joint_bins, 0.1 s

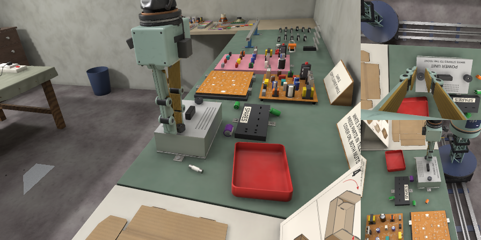R joints 40 42 120 0 18 -124, 534 -429 96, 1 -1 -100, 99 -11 1, 29. Torso joints 160. Camera -7 -659 417, 82 32 -48, 32 -94 -9

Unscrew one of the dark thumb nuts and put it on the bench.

129 129 126 128 129 127 42 128
